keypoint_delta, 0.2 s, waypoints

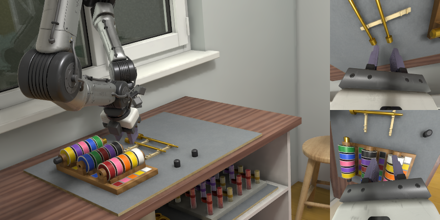R -159 505 1337, 8 87 49, 90 15 -42, 34. L -176 546 1571, 0 100 0, -96 0 -28, 30. Camera 628, -3 31 95, 100 10 0

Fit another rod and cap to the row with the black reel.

R588515511496518469502506481 L513505515507500486494500513
